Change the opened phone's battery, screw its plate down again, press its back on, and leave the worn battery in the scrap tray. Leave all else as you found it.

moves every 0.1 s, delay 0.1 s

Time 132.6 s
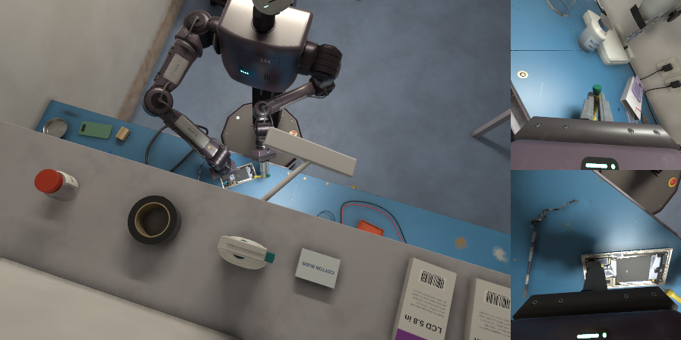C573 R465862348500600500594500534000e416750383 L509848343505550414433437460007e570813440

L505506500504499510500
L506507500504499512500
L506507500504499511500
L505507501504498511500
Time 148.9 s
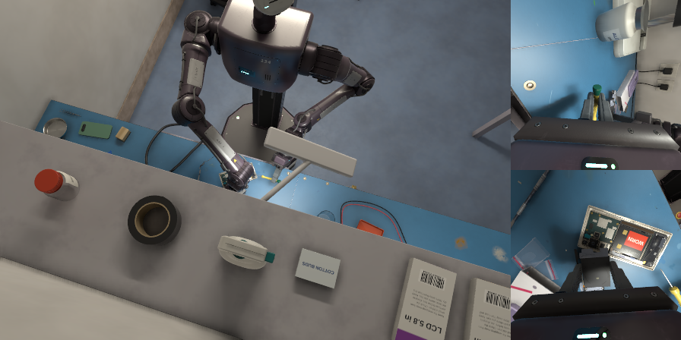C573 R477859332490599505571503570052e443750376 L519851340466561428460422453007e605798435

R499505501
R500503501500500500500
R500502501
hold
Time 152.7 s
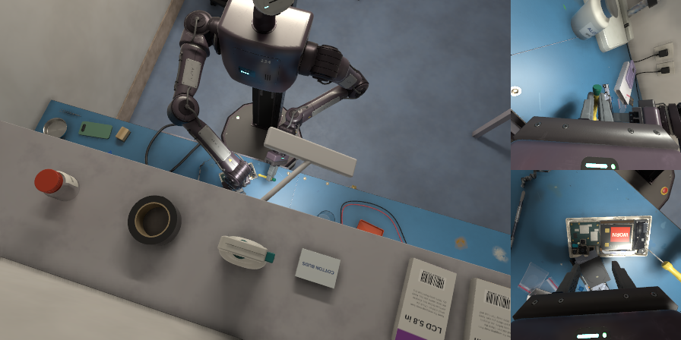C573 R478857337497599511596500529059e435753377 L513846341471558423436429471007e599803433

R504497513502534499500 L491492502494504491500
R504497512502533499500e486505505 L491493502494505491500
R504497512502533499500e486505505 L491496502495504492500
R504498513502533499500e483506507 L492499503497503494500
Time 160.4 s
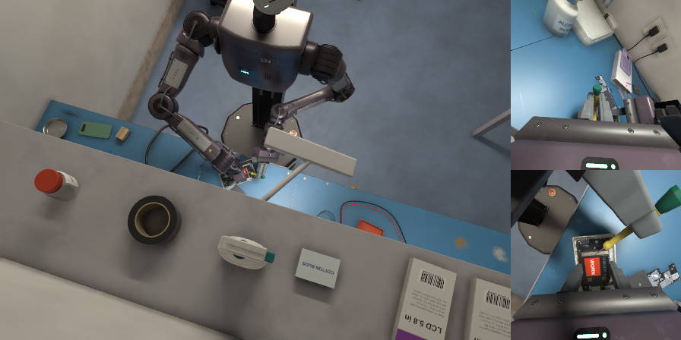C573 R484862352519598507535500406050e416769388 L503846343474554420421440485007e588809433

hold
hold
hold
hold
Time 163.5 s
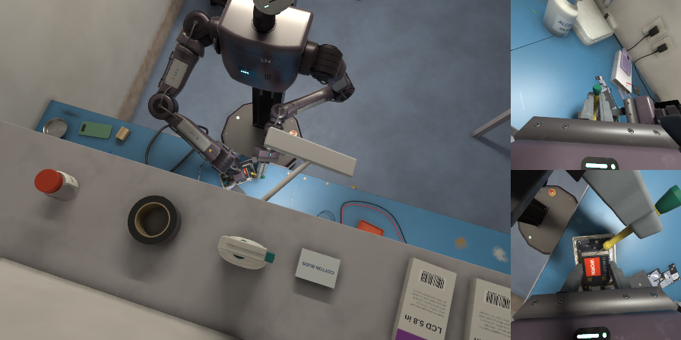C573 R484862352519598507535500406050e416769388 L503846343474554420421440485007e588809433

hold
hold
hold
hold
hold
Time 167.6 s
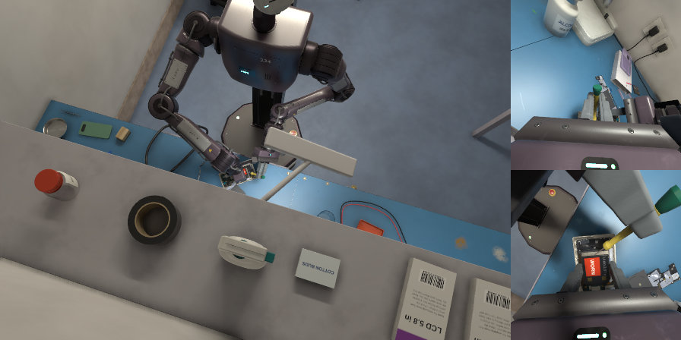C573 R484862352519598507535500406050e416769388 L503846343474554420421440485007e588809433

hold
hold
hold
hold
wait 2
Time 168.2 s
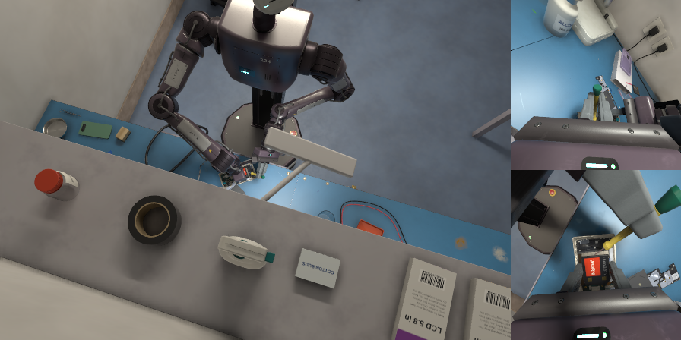C573 R484862352519598507535500406050e416769388 L503846343474554420421440485007e588809433

hold
hold
hold
hold
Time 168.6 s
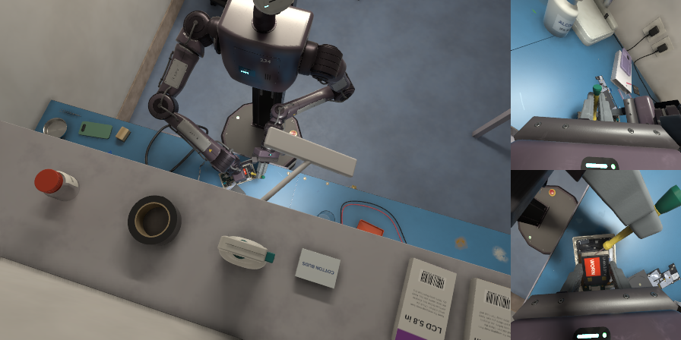C573 R484862352519598507535500406050e416769388 L503846343474554420421440485007e588809433

hold
hold
hold
hold
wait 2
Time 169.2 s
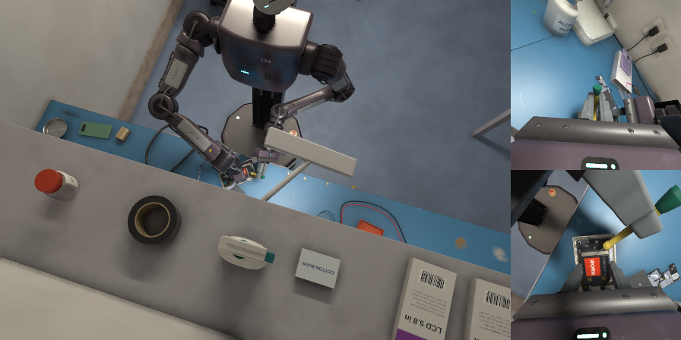C573 R484862352519598507535500406050e416769388 L503846343474554420421440485007e588809433

hold
hold
hold
hold
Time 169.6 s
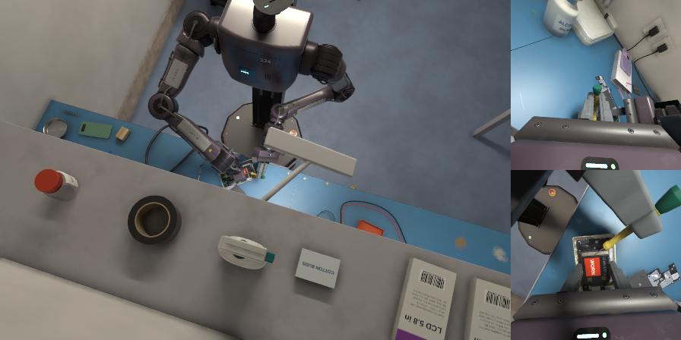C573 R484862352519598507535500406050e416769388 L503846343474554420421440485007e588809433

hold
hold
hold
hold
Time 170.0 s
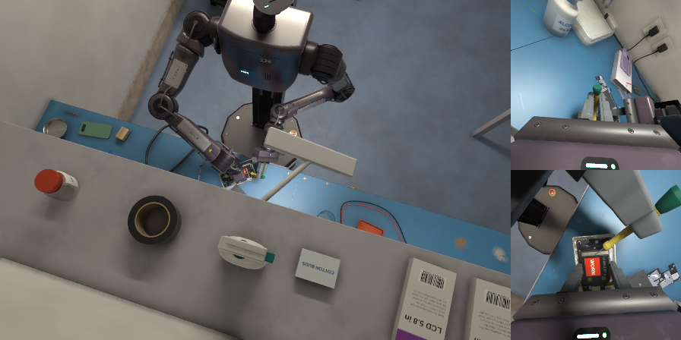C573 R484862352519598507535500406050e416769388 L503846343474554420421440485007e588809433

hold
hold
hold
hold
hold
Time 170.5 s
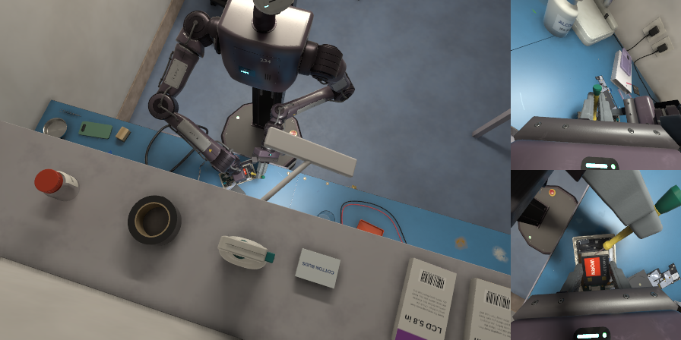C573 R484862352519598507535500406050e416769388 L503846343474554420421440485007e588809433

hold
hold
hold
hold
hold
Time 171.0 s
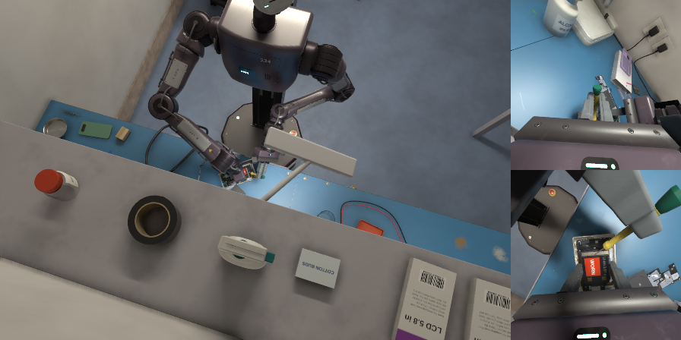C573 R484862352519598507535500406050e416769388 L503846343474554420421440485007e588809433

hold
hold
hold
hold
hold
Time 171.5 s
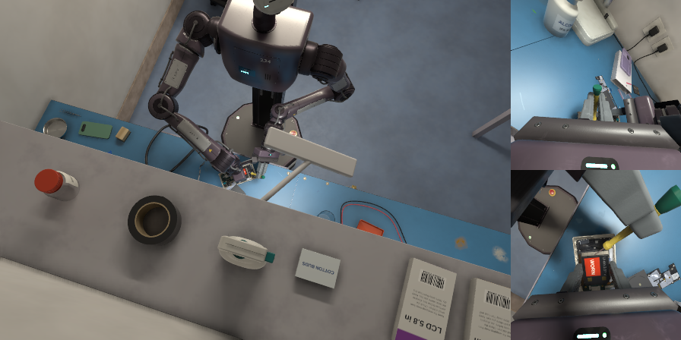C573 R484862352519598507535500406050e416769388 L503846343474554420421440485007e588809433

hold
hold
hold
hold
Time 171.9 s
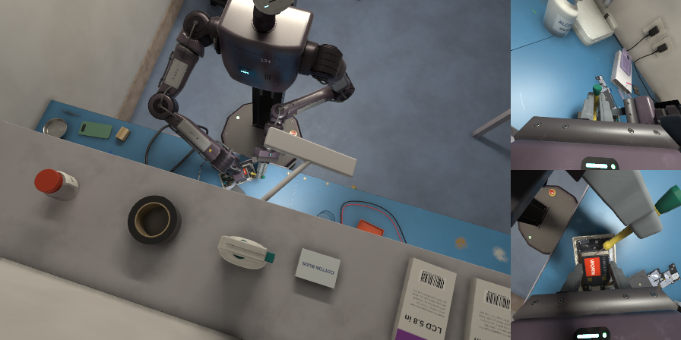C573 R484862352519598507535500406050e416769388 L503846343474554420421440485007e588809433

hold
hold
hold
hold
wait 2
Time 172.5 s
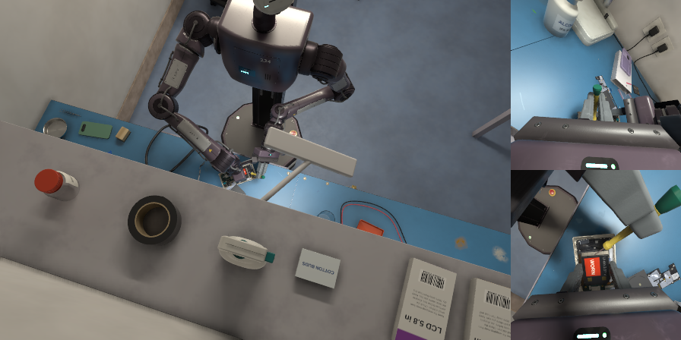C573 R484862352519598507535500406050e416769388 L503846343474554420421440485007e588809433

hold
hold
hold
hold
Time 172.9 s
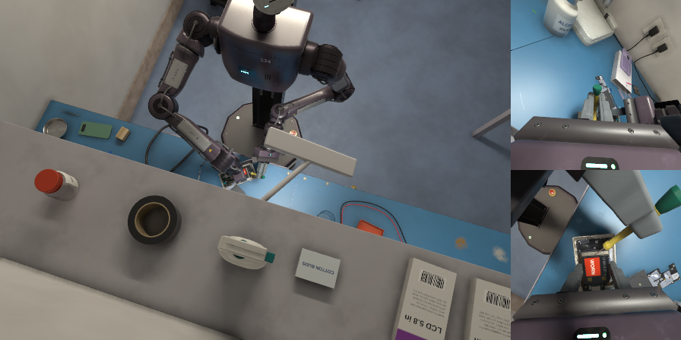C573 R484862352519598507535500406050e416769388 L503846343474554420421440485007e588809433

hold
hold
hold
hold
hold
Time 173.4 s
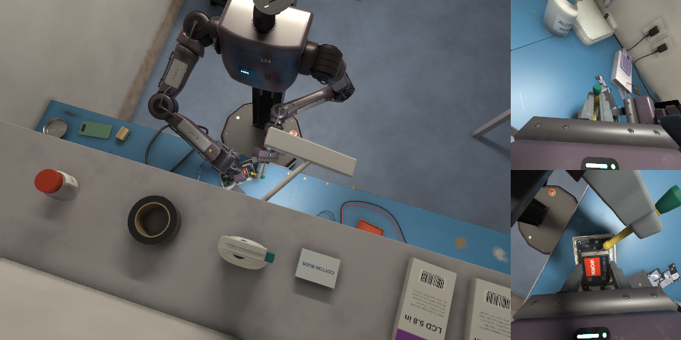C573 R484862352519598507535500406050e416769388 L503846343474554420421440485007e588809433

hold
hold
hold
hold
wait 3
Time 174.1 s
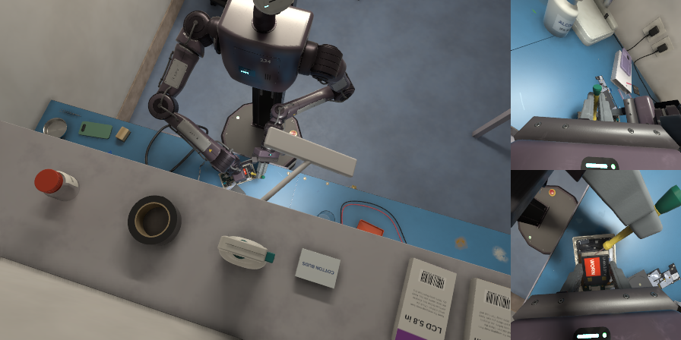C573 R484862352519598507535500406050e416769388 L503846343474554420421440485007e588809433

hold
hold
hold
hold
hold
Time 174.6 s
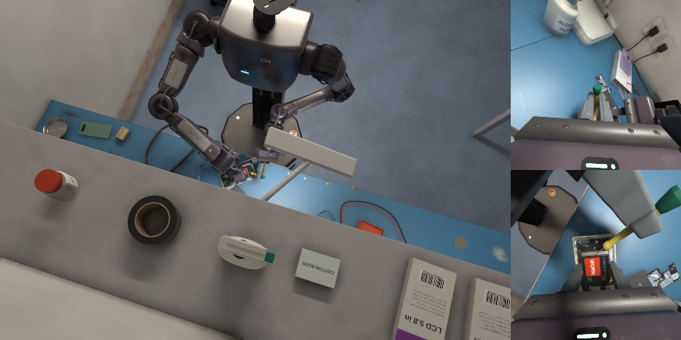C573 R484862352519598507535500406050e416769388 L503846343474554420421440485007e588809433

hold
hold
hold
hold
hold
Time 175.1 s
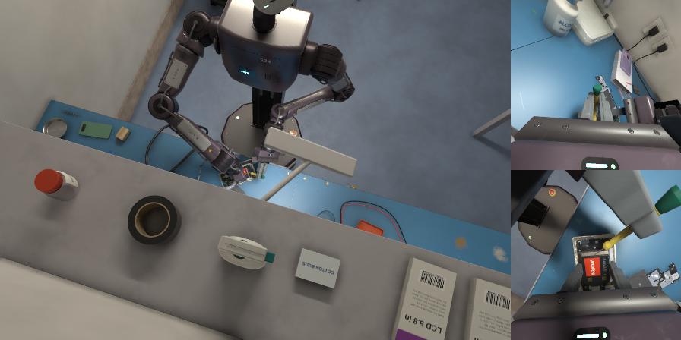C573 R484862352519598507535500406050e416769388 L503846343474554420421440485007e588809433

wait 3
R499500501 L500498500
L502497500
R500499501 L507495499
R500498502 L514494498
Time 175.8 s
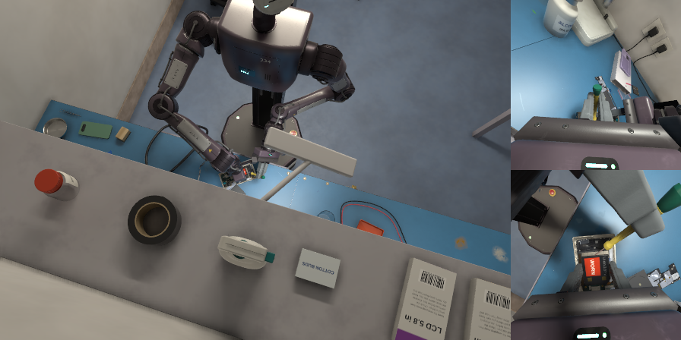C573 R484862352519598507535500406050e416769388 L504845342474554420422439485007e590808433

R500496502 L521491496e521490494
R500493501 L528488494e528485491
R501488501 L532486492e534479490
R500483501 L533483489501500503500
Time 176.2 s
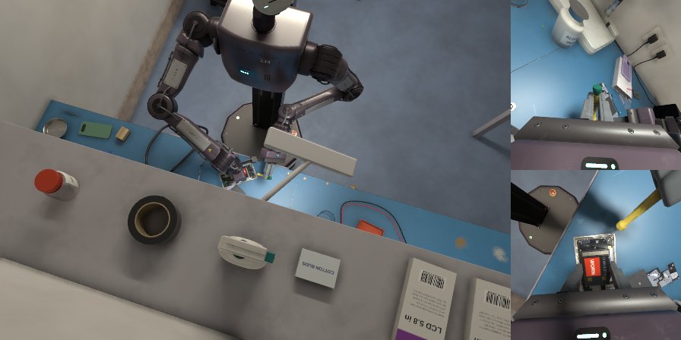C573 R484859352519598507535500406050e415767388 L516840339474554420422439485007e602801430

R495475501498498500500 L528476485504500508500
R488468502495495501500 L521471481507500513500
R479466503491490503500 L513471480510500517500e532462482
R471467505488485505500e473474512 L508476481512500518500e519473489
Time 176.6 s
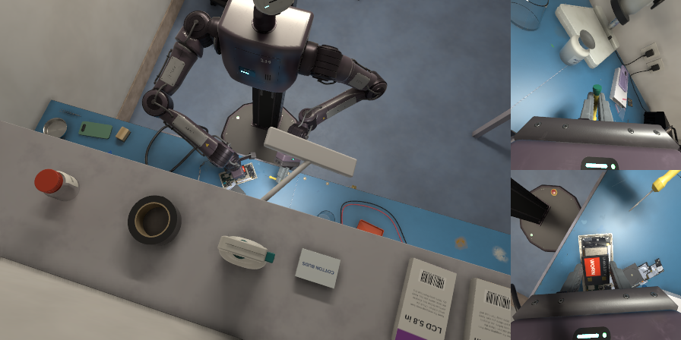C573 R481848352517598503540495408050e408761390 L526830332466555424432430480007e619784423

R462469506484481508500e469473518 L507483485511499516500
R453473507481477510500e464475528 L506490489509499512500
R450479508481475513500 L503495493506500508500
R451486507481476514500 L501498498
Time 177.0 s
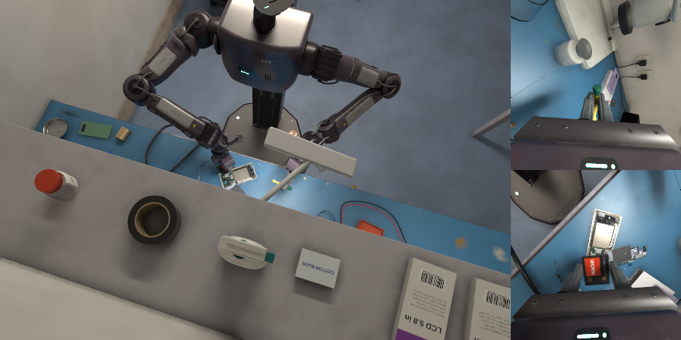C573 R460834354505597477571481433050e392750402 L529824325454557433449421468007e623778419

R460492506485480513500
R472496505490487509500
R485499503495493505500
R494500501498497503500
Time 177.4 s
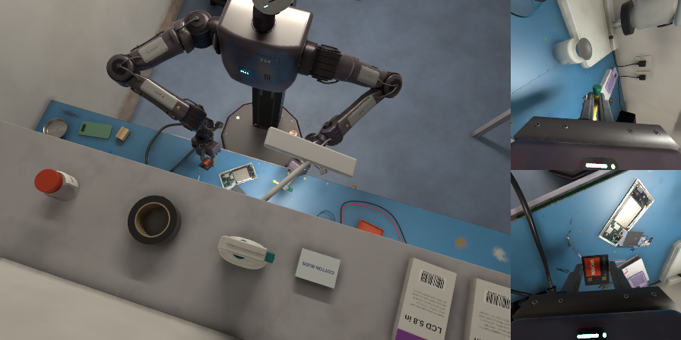C573 R447832356499592462586482453050e384748414 L529824325453557433449420467007e623778419

hold
hold
hold
hold
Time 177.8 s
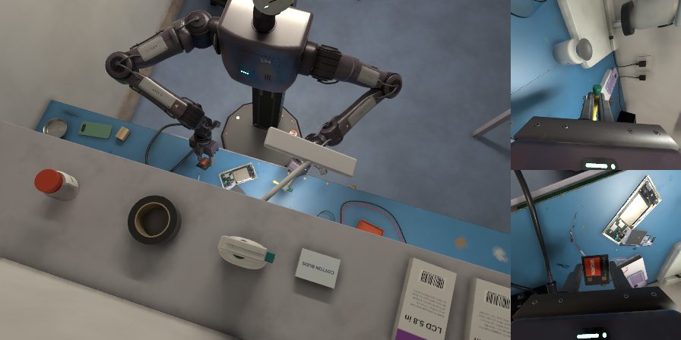C573 R447832356498592461587483454050e384748414 L529824325453557433449420467007e623778419

hold
L498499501
hold
hold
hold
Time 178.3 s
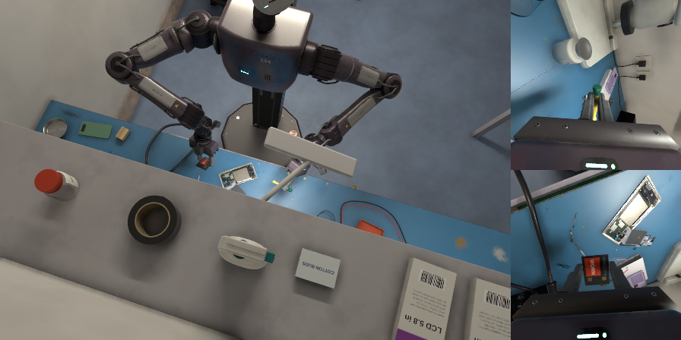C573 R447832356498592461587483454050e384748414 L528824325453557433449420467007e623779419

hold
B500501500
B500504500
B500510500
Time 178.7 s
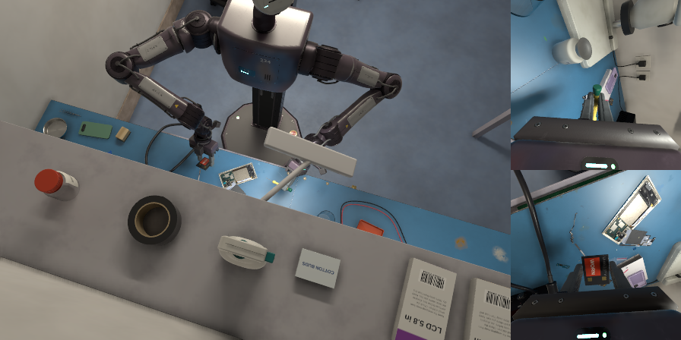C573 R447832356498592461587483454050e384748414 L528824325453557433449420467007e623779419

B500517500
R503499500500500500500 B500523501
B500528501
B500533501
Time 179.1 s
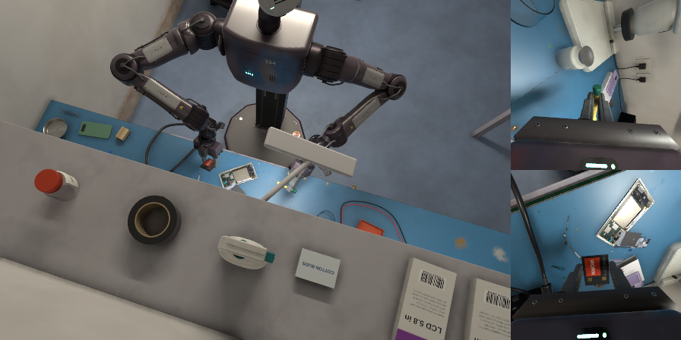C573 R455832353498592461587482454050e393748411 L536824323453557433449420467007e632779416

B499538500
B499543500
B500548501
B500552501
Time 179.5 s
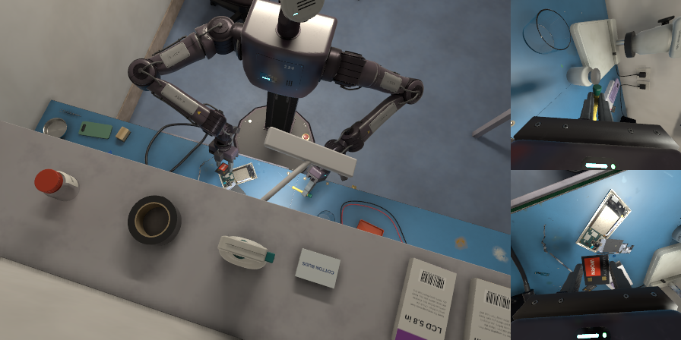C573 R474832348498592461587482454050e412748405 L556823317454557433449420467007e651779411

B500555501
R501499501 B500557501
B500560501
B499563501
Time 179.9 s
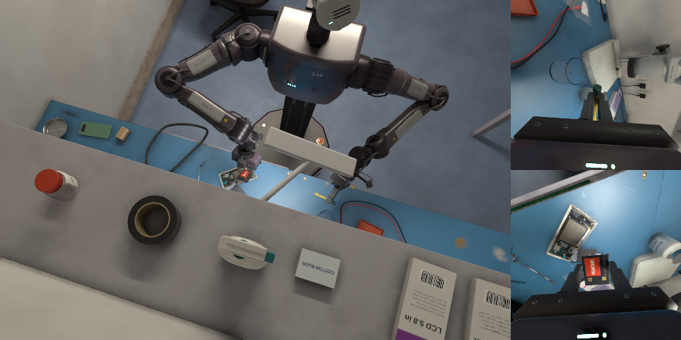C573 R499832340498592461587483455050e436748398 L581824310454557432449420467007e675779404

B499564501
B500566501
B500566502
B500566502
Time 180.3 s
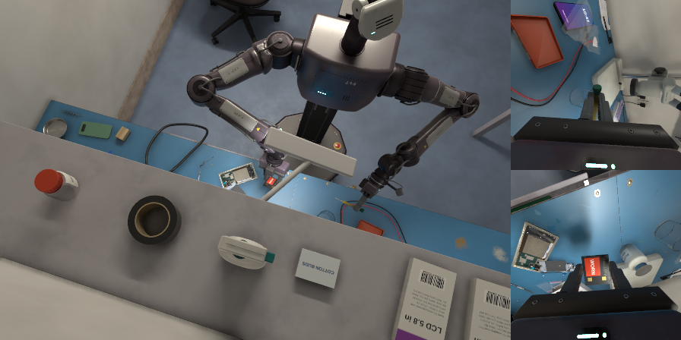C573 R524832333498592461588483455050e464748389 L606824303454557432449420467007e703779397

B500565501
B500564500
B499562501
B499560501
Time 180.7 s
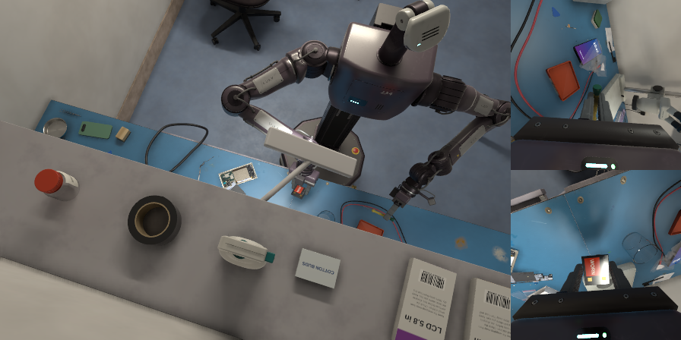C573 R552832325498592461588483455050e492748381 L634824295454557432450420467007e731778389

B499557501
B500554501
B500550501
B500546501
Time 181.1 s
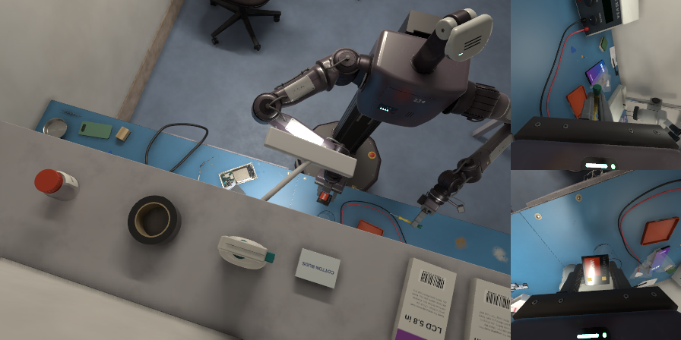C573 R579832317498592461588483456050e515748374 L661824288454557432450420467007e754779383

B500541501
B500537501
B500532500
B500527500
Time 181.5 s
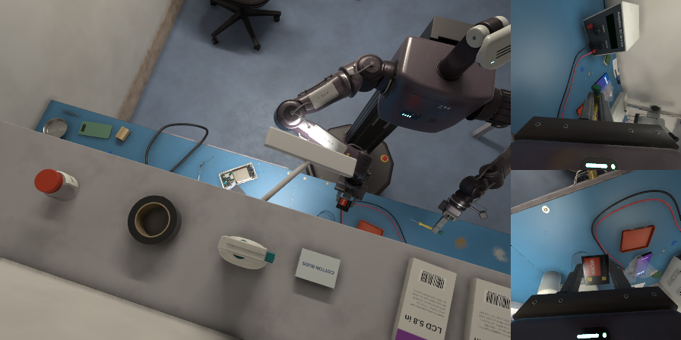C573 R596832312499592461588483456050e531748369 L677824283454557432450420466007e770779378

B500521500
B500514501
B500508501
hold
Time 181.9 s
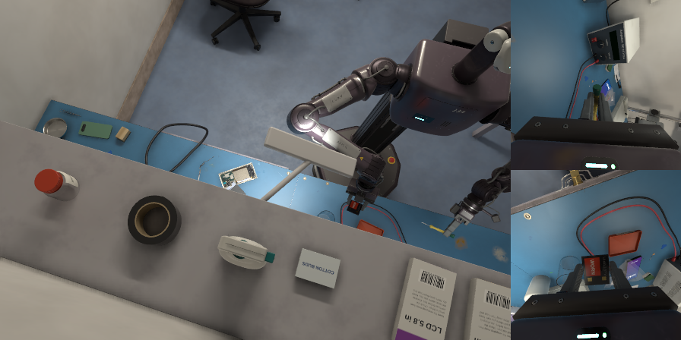C573 R602832310498592461588483456050e538748367 L684824281454557432450420466007e777779377

hold
hold
hold
hold
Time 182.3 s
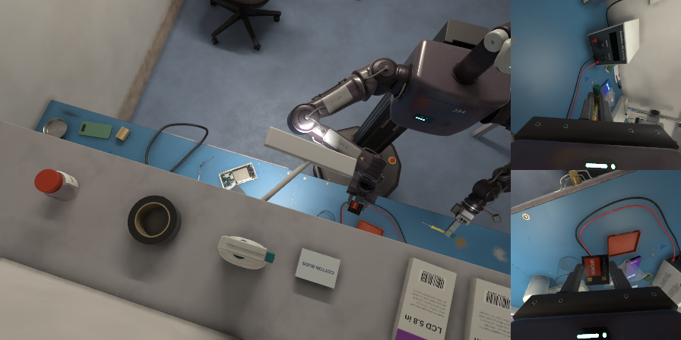C573 R602832311499592461588483456050e538748367 L684824281455557432450420466007e777779377

hold
hold
hold
hold
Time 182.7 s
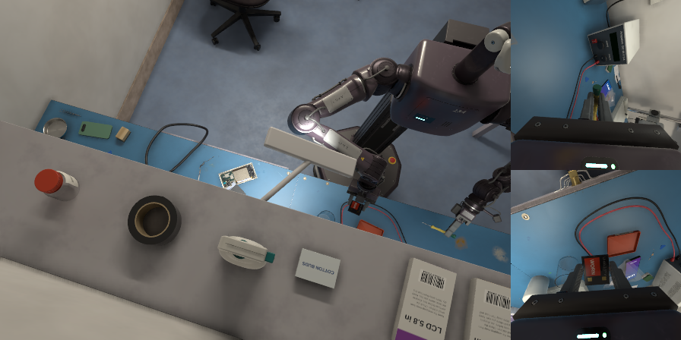C573 R602832310499592461588483456050e538748367 L684824281455557432450420466007e777779377

hold
hold
hold
hold
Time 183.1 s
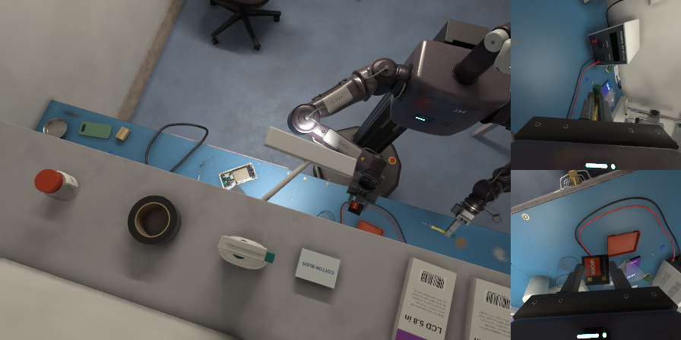C573 R602832310499592461588483456050e538748367 L684824281455557432450420466007e777779377

hold
hold
hold
hold
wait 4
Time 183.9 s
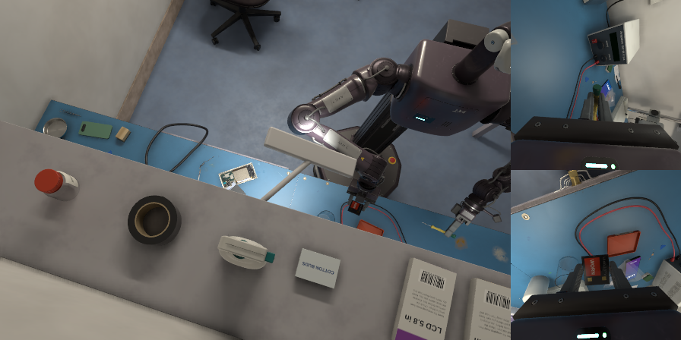C573 R602832310499592461588483456050e538748367 L684824281455557432450420466007e777779377

hold
hold
hold
hold
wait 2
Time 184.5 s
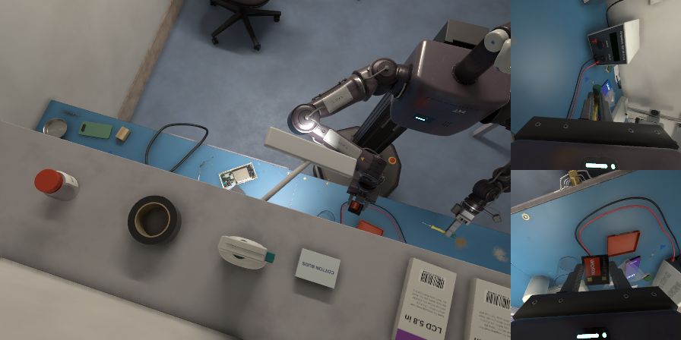C573 R602832310499592461588483456050e538748367 L684824281455557432450420466007e777779377

hold
hold
R503503502501505498500
R508508504502511496500
R514514505504519492500 L500499501
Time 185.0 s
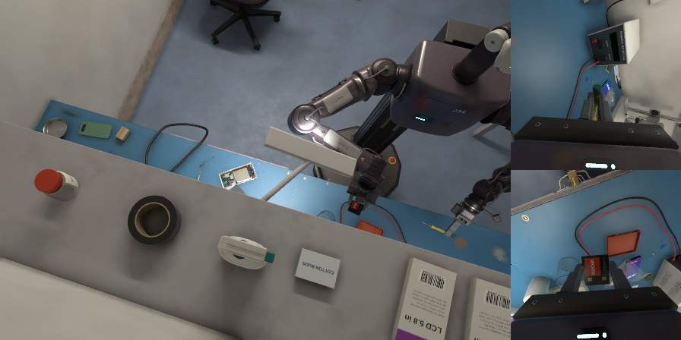C573 R604834311498593463584481449050e539749365 L684824281455557432450420466007e777779377

R518518505505527489500
R520519505506532489500
R521517504505534489500
R520513502504536489500
